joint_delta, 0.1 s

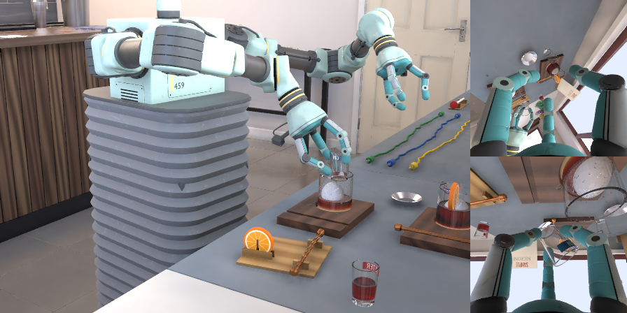R joints 98 20 -106 113 78 -90 63, 568 -26 896, 63 7 -77, 30 90 33, 37, tips 0 -21 147, 26 14 147, -26 14 147. L joints 60 61 -35 110 -135 99 48, 562 327 989, 58 -28 -77, 68 68 27, 60, tips 0 44 146, 21 -12 147, -38 -23 147. Torso joints 283. Base. Camera 1202 -1074 1249, -63 72 -27, 75 66 0

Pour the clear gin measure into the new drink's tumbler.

R448560530427461561569485t500501500i489498497m511498497 L500499499500499500500501t500501500i500500500m500500500
